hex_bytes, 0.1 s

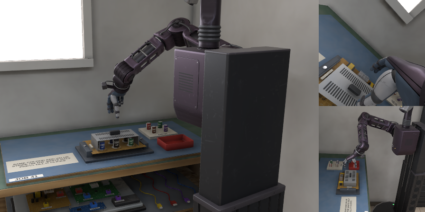R -175 389 1452, 0 100 0, -42 0 91, 70, tips 13 -3 104, 20 78 106, 5 81 105, -9 34 56, -18 33 50. Base. Camera 566, 0 24 97, 100 -1 0

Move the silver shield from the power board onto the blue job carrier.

80180081B80080080062D80182D7FC7FF7BB8068007B77FF800800800800800800800800800
